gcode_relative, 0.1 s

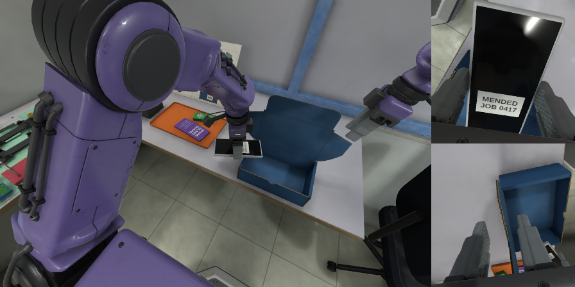R 609 -138 230, -4 26 -97, -100 0 4, 35. L 509 156 110, 4 -9 -100, 91 42 0, 76. Base. Camera 120 37 575, 59 31 -75, 46 -89 0

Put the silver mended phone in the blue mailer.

T2 G91 G1 X1.5 Y-17.2 Z-0.1 A-0.2 B0.1 C-2.8 S69.3
